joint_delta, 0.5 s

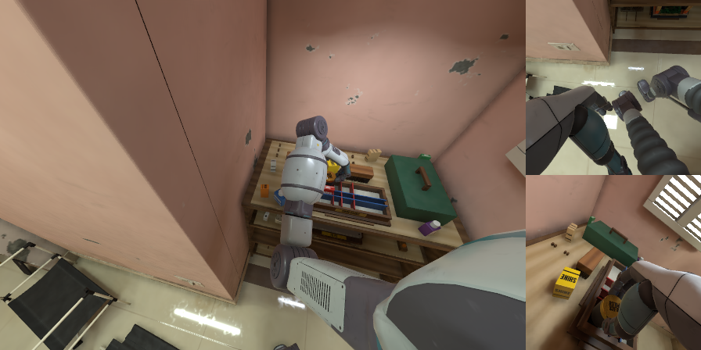R joints 45 -7 29 102 -63 -115 70, 566 -487 875, -2 1 -100, -58 -82 0, 47, tips 22 24 153, 34 91 154, 9 92 155. L joints -23 15 -15 133 7 -101 24, 74 144 674, -78 -5 -63, -63 -3 78, 119, tips 21 14 152, 30 -130 154, 6 -130 154. Torso joints 509. Base. Camera 169 -28 1477, 62 -24 -75, -36 -93 0

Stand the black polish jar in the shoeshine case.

R496500499499505502505485t501518497i499490498m500491498 Lm500500500 B500500500
